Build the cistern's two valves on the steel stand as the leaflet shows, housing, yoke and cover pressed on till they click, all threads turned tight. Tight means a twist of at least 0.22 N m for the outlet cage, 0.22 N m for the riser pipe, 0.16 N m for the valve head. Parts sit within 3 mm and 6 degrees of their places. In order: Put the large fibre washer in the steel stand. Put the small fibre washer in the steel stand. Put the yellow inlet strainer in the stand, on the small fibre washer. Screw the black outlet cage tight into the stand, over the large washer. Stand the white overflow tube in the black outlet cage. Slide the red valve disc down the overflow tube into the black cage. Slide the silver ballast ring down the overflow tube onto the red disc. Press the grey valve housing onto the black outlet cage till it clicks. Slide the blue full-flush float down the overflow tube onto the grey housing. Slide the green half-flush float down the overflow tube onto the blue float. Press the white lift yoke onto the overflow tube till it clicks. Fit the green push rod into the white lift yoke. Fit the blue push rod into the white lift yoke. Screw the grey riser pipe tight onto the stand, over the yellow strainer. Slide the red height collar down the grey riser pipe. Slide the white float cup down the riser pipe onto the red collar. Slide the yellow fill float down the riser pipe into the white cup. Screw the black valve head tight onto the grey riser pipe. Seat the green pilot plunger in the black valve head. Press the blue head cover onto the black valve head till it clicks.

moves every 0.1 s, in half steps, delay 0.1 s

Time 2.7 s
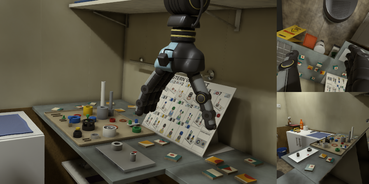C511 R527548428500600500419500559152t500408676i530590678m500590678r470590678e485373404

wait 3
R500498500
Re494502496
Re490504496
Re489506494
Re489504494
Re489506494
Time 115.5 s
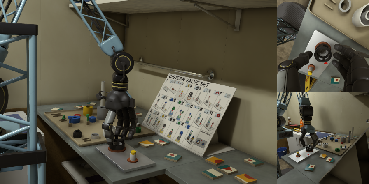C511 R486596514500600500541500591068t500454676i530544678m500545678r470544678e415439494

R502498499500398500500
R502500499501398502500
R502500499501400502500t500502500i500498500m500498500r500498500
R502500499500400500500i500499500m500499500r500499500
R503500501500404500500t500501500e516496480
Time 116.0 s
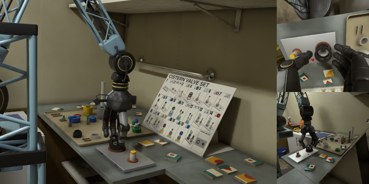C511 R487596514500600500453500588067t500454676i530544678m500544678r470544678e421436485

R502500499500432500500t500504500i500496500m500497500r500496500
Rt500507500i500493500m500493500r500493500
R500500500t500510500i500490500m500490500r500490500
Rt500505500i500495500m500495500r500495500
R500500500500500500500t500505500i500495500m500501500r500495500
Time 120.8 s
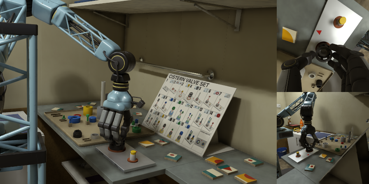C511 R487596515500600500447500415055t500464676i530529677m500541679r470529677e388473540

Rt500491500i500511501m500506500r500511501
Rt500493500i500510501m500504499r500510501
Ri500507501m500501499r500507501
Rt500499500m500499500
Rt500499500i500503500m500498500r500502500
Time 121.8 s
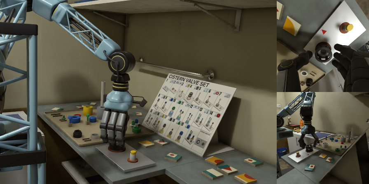C511 R487596515500600500478500402069t500454676i530544678m500546678r470544678e390468536

R497498499500402500500e524448449
R499498498500400500500
R500500500500398500500
R500500500501398502500e531456444
R500498500501396502500
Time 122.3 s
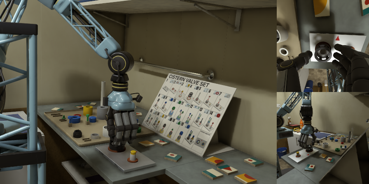C511 R486596515500600500555500416069t500453676i530544678m500545678r470545678e397454523

R498498501500396500500
R500498500500394500500
R499500498500394500500e533468449
R500500500500394500500
R500500500501394502500
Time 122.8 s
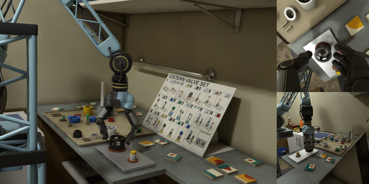C511 R487596514500600500600500503069t500453676i530544678m500545678r470545678e406445508

R500498500501392502500
R502498499500392500500e526482454
R499500498500394500500
R499500498500396500500
R500498500501398502500
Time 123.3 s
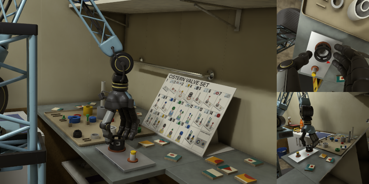C511 R487596514500600500563500578069t500453676i530544678m500545678r470545678e413439497

R500500500501398502500
R500500500500398500500
R501500497500398500500e519492473
R500498500501398502500
R500500500501398502500
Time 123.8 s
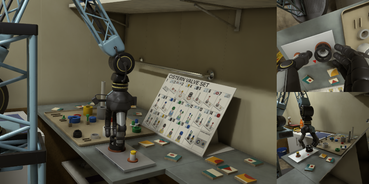C511 R487596514500600500468500595069t500453676i530544678m500545678r470545678e420437487

R502500499500400500500
R502500499502400499500
R503500501500398500500
R503500501501398502500t500502500i500498500m500498500r500498500
R502500504501398502500t500503500i500499500r500499500
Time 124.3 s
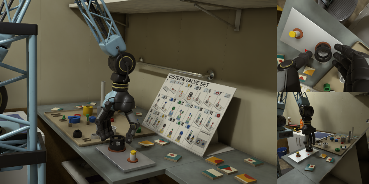C511 R487596514500600500406500534069t500453676i530544678m500545678r470545678e425435481

R501498502500402500500t500501500m500499500
R501498502500434500500t500504500i500496500m500496500r500496500
R501500502t500506500i500493500m500493500r500493500e502500499
R500502500500496500500t500510500i500490500m500490500r500490500e498500505
R500500500t500512500i500489500m500500499r500489500e497500503
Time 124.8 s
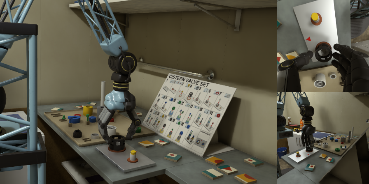C511 R487596515500600500405500469061t500457676i530541678m500542678r470541678e429435476

Rt500502500i500499500m500498500r500499500e499500498
Rt500509497i500498499m500493498r500498499
Rt500519494i500494498m500485497r500494498
Rt500525491i500489497m500482496r500489497
Rt500523492
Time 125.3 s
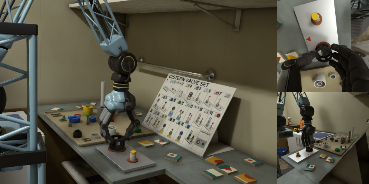C511 R487596515500600500405500469052t500465675i530532677m500541678r470532677e429435477

Rt500526491i500490498m500476495r500490498
Ri500490498m500475495r500493499
hold
Rt500526491
R499498498502518499500
R499498498502556499500
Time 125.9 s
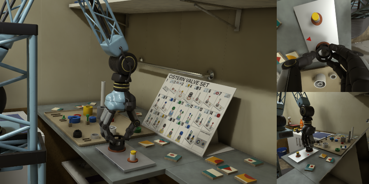C511 R488596515500600500405500469051t500467675i530527676m500541678r470525676e429435477

R500498496500586500500
R498500496499598498500
R498498496499600498500
R497498497499600498500
R497498497500600500500e476504530
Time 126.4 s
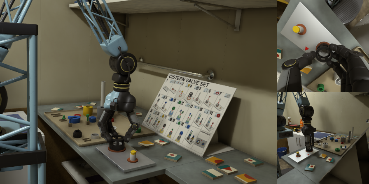C511 R488596514500600500407500536051t500467675i530527676m500541678r470525676e426435480

R497498497499600498500
R495498498499600498500
R495498498497600499500
R496498500498602501500
R496498500497604499500
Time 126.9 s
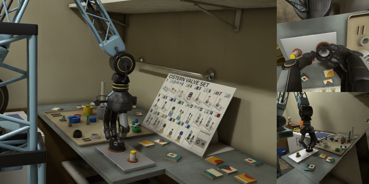C511 R487596513500600501469499595051t500467675i530527676m500541678r470525676e420436487

R494498500499604498500
R494498502497604499500
R494498502498604501500e468514544
R495498504498604501500
R497498503500604500500
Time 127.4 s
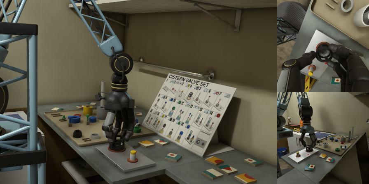C511 R486596513500600500549500587051t500467675i530527676m500541678r470525676e414439496

R498498505498604501500
R498498505498606501500e463526557
R498498505498608501500
R500498504500608500500
R500498504500602500500
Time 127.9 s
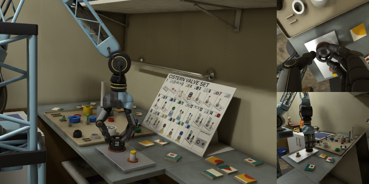C511 R485596514500600500600500503051t500467675i530527676m500541678r470525676e405444508

R502496504500584500500e471532549
R502496504500566500500
R502496504501556502500
R503496501501554502500
R503496501501554502500
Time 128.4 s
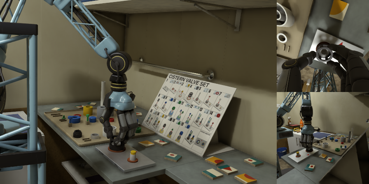C511 R486597515501600500577500437051t500467675i530527677m500541678r470525676e398452519

R503496501500556500500
R503496501500556500500t500525492m500474495r500493498e482530534
R503496501500552500500
R500496500501534502500
Rr500491497
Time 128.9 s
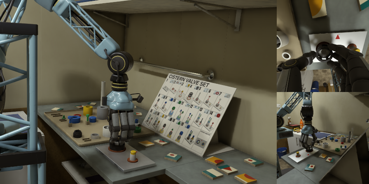C511 R486596516500600499541499409051t500467675i530525676m500542679r470527677e394459527

R497498497i500495498m500473494r500488496
hold
R497498497500502500500
R497498497500514500500
R497498499500532500500
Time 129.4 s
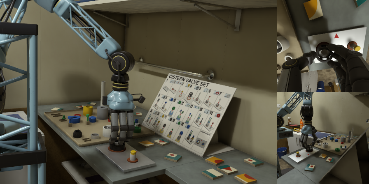C511 R487596516500600500535500406051t500468675i530524676m500541679r470528677e394459528

R497500499500534500500
R497500499
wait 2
Rt500517495i500498499m500481496r500492497
Rt500505499i500499500m500494499r500498499
Rt500499500i500501500m500501500r500501500
hold
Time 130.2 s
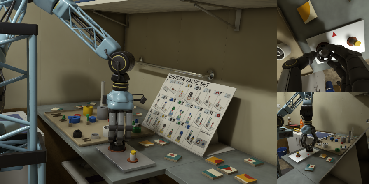C511 R487596516500600501520501402050t500468675i530522676m500541679r470528676e393461530

Rt500499500i500501500
Ri500502500m500501500r500501500
Rt500497500i500504500m500503500r500503500
Rt500492500i500514501m500507499r500510500
Rt500486500i500523502m500509499r500516501
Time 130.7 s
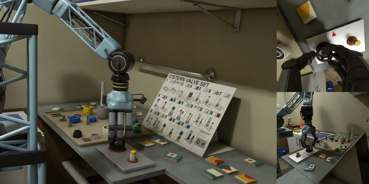C511 R487596516500600501518501402056t500465675i530525676m500545679r470531677e393461530

Rt500489500i500525501m500506499r500513501
Ri500512501m500502500r500507501
Ri500502501m500498500
Rt500499501i500497501m500497500
Rm500497500
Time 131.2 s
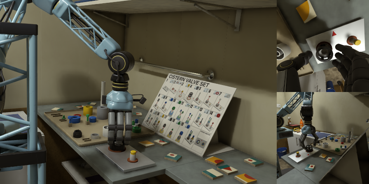C511 R486596516500600500518500402074t500453675i530547678m500550678r470545678e393461530

Ri500498500m500497500
Rm500497500
Rm500496500
hold
R500494500
R499484498
R500470500t500504500i500496500m500497500r500496500
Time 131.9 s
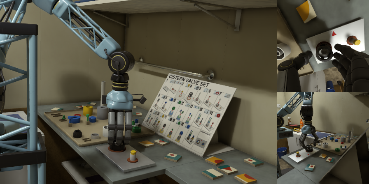C511 R486595516500600500519500402069t500453676i530545678m500545678r470545678e393461530

R499456503t500507500i500493500m500493500r500493500
R495452519497496499500t500510500i500490500m500490500r500490500e465490489
R491454541497490499500t500512500i500489500m500489500r500489500e457498496
R485464569497484499500t500505499i500498500m500498500r500498500
R480470588498480501500t500514496i500493498m500493498r500493498
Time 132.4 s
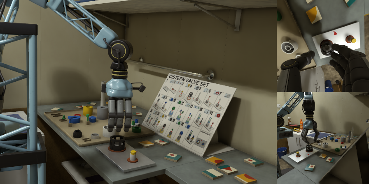C511 R485585521500600499523499403048t500463676i530534678m500535678r470534678e386458527

R477476601498476501500t500502500i500498500m500497500r500498500
R475480606497474499500t500504500m500497500r500498500e463514509
R476482608497474499500t500512497i500493499m500493499r500493499e466518512
R476482608498474501500t500499500i500499500m500499500r500499500e473518513
R477482605500474500500t500497501
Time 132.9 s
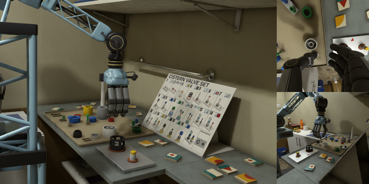C511 R479579547502600497543496410032t500473674i530529677m500529677r470529677e376461528

R477484605500474500500r500502501
R473484607500474500500
R476484608499474498500e487520516
R477484605499474498500e491524519
R475484606500474500500e496524521
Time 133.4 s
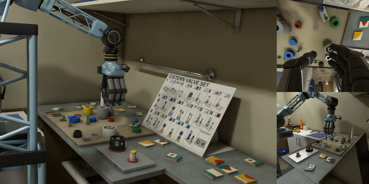C511 R472575574503600495563494422039t500468676i530530678m500530678r470531678e371466532

R475484606500474500500
R477486607500474500500
R477486607502474499500
R477484607501474497500e508528525
R477482605501474497500e509532527
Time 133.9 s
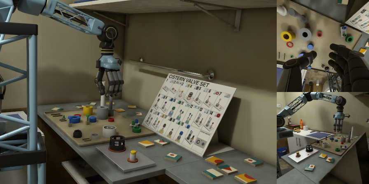C511 R466571601505600495579493439039t500468676i530530678m500530678r470530678e372472538

R475482606500474500500e516536528
R478482604500474500500
R479480606502474499500
R479478606502474499500
R481476605502476499500
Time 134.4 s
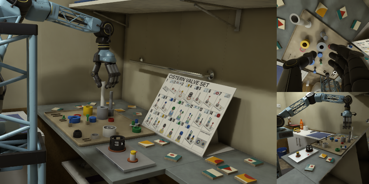C511 R459566628508600495591491458039t500468676i530530678m500530678r470530678e376482545

R482478598502476499500
R485478589502478499500
R490480574502482499500e543544525
R492484560502486499500
R494490544502490499500
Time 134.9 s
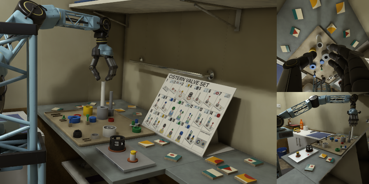C511 R455560650510599496597489476039t500468676i530530678m500530678r470530678e388493553

R496492528503494501500
R499496513
hold
hold
hold
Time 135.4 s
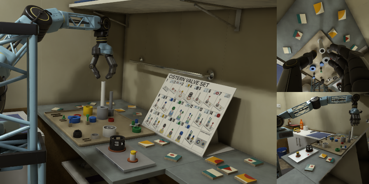C511 R454559655510599497597490480039t500468676i530530678m500530678r470530678e393498555

hold
R500500500
R500506500
R498514501
R498532501
R496546502
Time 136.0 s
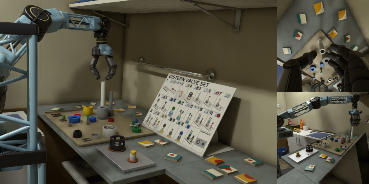C511 R454561655510599498597490480039t500468676i530530678m500530678r470530678e393498555

R498564501
R497572499
R499576498
R500568500e482526510
R500558500
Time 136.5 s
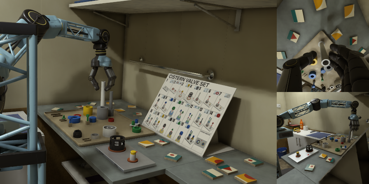C511 R454578655510600498597490480039t500468676i530530678m500530678r470530678e390502557

R500552500
R499542498
R500532500
R499520498
R502512499
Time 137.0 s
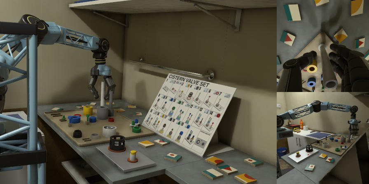C511 R453589656510600498597490480039t500468676i530530678m500530678r470530678e388507559

R502504499
hold
Rt500502500i500499500m500499500r500499500
Rt500505500i500496500m500495500r500495500
R500500500t500508500i500492500m500492500r500492500
Rt500511500i500490500m500490500r500489500
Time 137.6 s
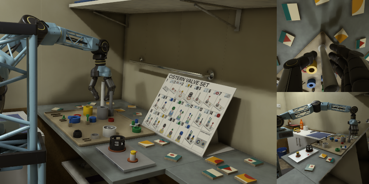C511 R454590656510599498597490480034t500470676i530528678m500528678r470528678e387507559

Rt500511500i500489500m500489500r500489500
Rt500502499i500499500m500499500r500499500
Rt500503498i500500499m500499499r500500499
Rt500507497i500500499m500496498r500499499
Rt500509497i500497499m500495498r500497499
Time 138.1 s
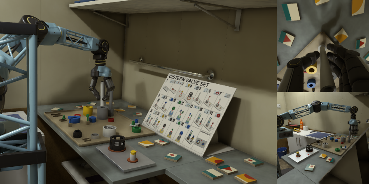C511 R454590656510599498597490480020t500478675i530520677m500522678r470520677e387507559

Rt500509497i500496499m500493498r500496499
Ri500496499m500492498r500497499
Rt500507498m500490498
Rm500490497r500498500
hold
R500494500i500499500m500489497r500498500
R500484500t500507498
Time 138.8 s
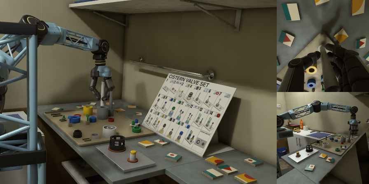C511 R454590656510599498597490480017t500482675i530516676m500522678r470515676e387507559

R500468500i500499500
R499450498
R500440494
R500438485500498500500t500508497i500499500m500488496r500499500
R501446465
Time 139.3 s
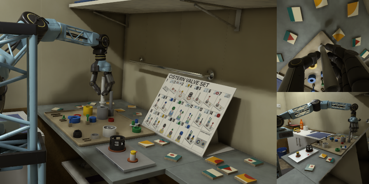C511 R454581655510599498597490480017t500482675i530515676m500523679r470514676e388503557

R502454436e455440469
R502462410500498500500
R504470396499496498500
R509478392497496499500
R515484390497496499500
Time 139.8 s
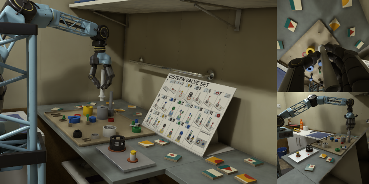C511 R455570638510599499598490482017t500482675i530514676m500523679r470513676e378487548

R520488388e469438452
R523492389498496501500e474446454
R526496390
R528500391497496499500
R527500389
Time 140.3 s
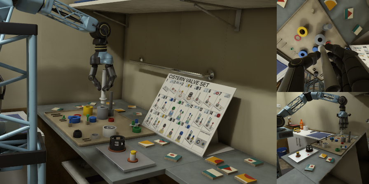C511 R459568613510600499598490485017t500482675i530514676m500522679r470513676e371470536

R526500390497496499500
R528502391e501456456
R528504391498496501500e504460457
R528504391t500507498i500499500m500487496
R528504391
